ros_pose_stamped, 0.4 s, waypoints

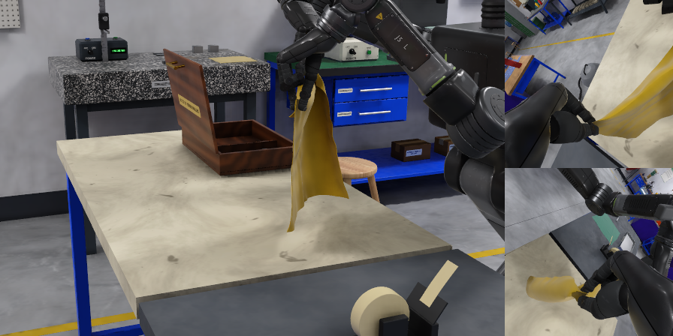R 470 1 316, 14 3 -99, -25 97 0, 0, tips 15 35 125, 19 49 125, 6 45 63, -10 43 56, -22 42 51. L 570 167 285, 3 5 -100, -81 59 0, 0, tips 15 -40 126, 16 -56 127, 6 -45 63, -10 -43 56, -22 -42 51. Base. Camera 1103 1321 535, -34 -90 -28, -93 36 0
right_pose: {position: {x: 0.4698, y: 0.0014, z: 0.3159}, orientation: {x: -0.128, y: 0.989, z: 0.009, w: 0.069}}
right_gripper: {position: 0.0000}
right_thumb: {thumb_x: 0.0151, thumb_y: 0.0351, thumb_z: 0.1251}
right_index: {index_x: 0.0188, index_y: 0.0492, index_z: 0.1251}
right_middle: {middle_x: 0.0064, middle_y: 0.0451, middle_z: 0.0629}
right_ring: {ring_x: -0.0099, ring_y: 0.0428, ring_z: 0.0558}
right_little: {little_x: -0.0221, little_y: 0.0419, little_z: 0.0512}
left_pose: {position: {x: 0.5695, y: 0.1669, z: 0.2850}, orientation: {x: -0.454, y: 0.891, z: 0.014, w: 0.026}}
left_gripper: {position: 0.0000}
left_thumb: {thumb_x: 0.0148, thumb_y: -0.0403, thumb_z: 0.1261}
left_index: {index_x: 0.0159, index_y: -0.0556, index_z: 0.1267}
left_middle: {middle_x: 0.0063, middle_y: -0.0451, middle_z: 0.0626}
left_ring: {ring_x: -0.0100, ring_y: -0.0429, ring_z: 0.0559}
left_little: {little_x: -0.0218, little_y: -0.0416, little_z: 0.0512}
base: {forward: 0.0000, left: 0.0000, turn_left: 0.000}

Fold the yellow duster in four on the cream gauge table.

right_pose: {position: {x: 0.4162, y: 0.0786, z: 0.3071}, orientation: {x: -0.128, y: 0.989, z: 0.011, w: 0.073}}
right_thumb: {thumb_x: 0.0162, thumb_y: 0.0501, thumb_z: 0.1203}
right_index: {index_x: 0.0194, index_y: 0.0362, index_z: 0.1198}
right_middle: {middle_x: 0.0065, middle_y: 0.0444, middle_z: 0.0634}
right_ring: {ring_x: -0.0099, ring_y: 0.0429, ring_z: 0.0555}
right_little: {little_x: -0.0215, little_y: 0.0412, little_z: 0.0520}
left_pose: {position: {x: 0.5778, y: 0.1886, z: 0.2832}, orientation: {x: -0.307, y: 0.950, z: 0.017, w: 0.055}}
left_gripper: {position: 0.0006}
left_thumb: {thumb_x: 0.0164, thumb_y: -0.0586, thumb_z: 0.1201}
left_index: {index_x: 0.0188, index_y: -0.0373, index_z: 0.1207}
left_middle: {middle_x: 0.0063, middle_y: -0.0448, middle_z: 0.0631}
left_ring: {ring_x: -0.0101, ring_y: -0.0432, ring_z: 0.0557}
left_little: {little_x: -0.0214, little_y: -0.0416, little_z: 0.0511}
